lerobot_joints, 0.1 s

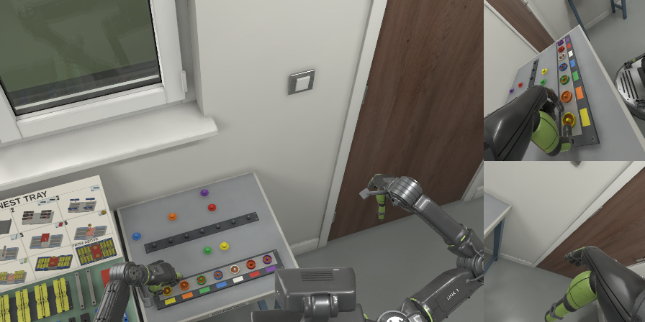R joints 97 63 -60 114 -101 98 -133, 451 -279 1039, 0 0 -100, 100 0 0, 96, tips 15 -12 123, 21 106 124, 4 106 125, -13 107 122, -28 104 102. L joints 113 104 -115 118 112 -66 -51, 314 377 824, -1 -1 -100, -50 87 0, 15, tips 17 -25 108, 18 -67 108, 7 -44 66, -10 -41 60, -22 -40 54. Torso joints 292. Base. Camera -444 207 2406, 62 -5 -78, -8 -100 0
{"right_j1.pos": 96.8, "right_j2.pos": 62.9, "right_j3.pos": -60.0, "right_j4.pos": 114.1, "right_j5.pos": -101.1, "right_j6.pos": 97.7, "right_j7.pos": -133.0, "right_grip.pos": 100, "right_thumb_x.pos": 15.0, "right_thumb_y.pos": -12.0, "right_thumb_z.pos": 123.1, "right_index_x.pos": 21.1, "right_index_y.pos": 105.7, "right_index_z.pos": 124.2, "right_middle_x.pos": 4.0, "right_middle_y.pos": 106.3, "right_middle_z.pos": 125.3, "right_ring_x.pos": -12.5, "right_ring_y.pos": 106.7, "right_ring_z.pos": 121.6, "right_little_x.pos": -28.1, "right_little_y.pos": 104.4, "right_little_z.pos": 102.2, "left_j1.pos": 112.9, "left_j2.pos": 104.3, "left_j3.pos": -114.6, "left_j4.pos": 117.9, "left_j5.pos": 112.5, "left_j6.pos": -65.6, "left_j7.pos": -51.3, "left_grip.pos": 16, "left_thumb_x.pos": 17.5, "left_thumb_y.pos": -25.1, "left_thumb_z.pos": 108.2, "left_index_x.pos": 17.5, "left_index_y.pos": -67.0, "left_index_z.pos": 108.2, "left_middle_x.pos": 6.6, "left_middle_y.pos": -43.7, "left_middle_z.pos": 66.4, "left_ring_x.pos": -10.2, "left_ring_y.pos": -40.7, "left_ring_z.pos": 59.7, "left_little_x.pos": -21.7, "left_little_y.pos": -40.5, "left_little_z.pos": 53.6, "t1.pos": 291.6, "forward.pos": 0.0, "left.pos": 0.0, "turn_left.pos": 0.0}

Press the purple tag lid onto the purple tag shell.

{"right_j1.pos": 96.8, "right_j2.pos": 62.8, "right_j3.pos": -60.1, "right_j4.pos": 114.1, "right_j5.pos": -101.1, "right_j6.pos": 97.7, "right_j7.pos": -133.0, "right_grip.pos": 100, "right_thumb_x.pos": 14.9, "right_thumb_y.pos": -12.0, "right_thumb_z.pos": 123.1, "right_index_x.pos": 21.1, "right_index_y.pos": 105.6, "right_index_z.pos": 124.3, "right_middle_x.pos": 3.9, "right_middle_y.pos": 106.3, "right_middle_z.pos": 125.3, "right_ring_x.pos": -12.6, "right_ring_y.pos": 106.7, "right_ring_z.pos": 121.6, "right_little_x.pos": -28.2, "right_little_y.pos": 104.3, "right_little_z.pos": 102.2, "left_j1.pos": 113.3, "left_j2.pos": 101.7, "left_j3.pos": -112.4, "left_j4.pos": 117.3, "left_j5.pos": 112.6, "left_j6.pos": -65.6, "left_j7.pos": -46.6, "left_grip.pos": 17, "left_thumb_x.pos": 17.4, "left_thumb_y.pos": -24.6, "left_thumb_z.pos": 107.1, "left_index_x.pos": 16.7, "left_index_y.pos": -68.8, "left_index_z.pos": 108.2, "left_middle_x.pos": 6.6, "left_middle_y.pos": -43.7, "left_middle_z.pos": 72.4, "left_ring_x.pos": -10.2, "left_ring_y.pos": -40.6, "left_ring_z.pos": 63.7, "left_little_x.pos": -21.7, "left_little_y.pos": -39.5, "left_little_z.pos": 57.6, "t1.pos": 291.6, "forward.pos": 0.0, "left.pos": 0.0, "turn_left.pos": 0.0}
